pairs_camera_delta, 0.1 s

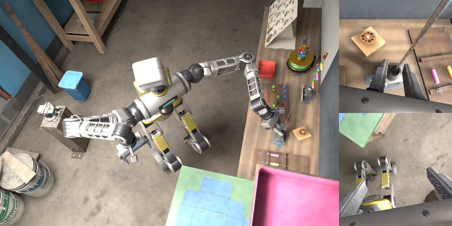R -140 181 1156, 19 51 84, -82 56 -16, 110. L 591 93 1361, 70 65 29, -57 75 -34, 27. Base. Camera 1388, -19 -51 -84

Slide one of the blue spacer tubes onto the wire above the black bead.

L: position x=-16 y=-11 z=+2 | base forward=+0 left=+0 turn_left=+0.0
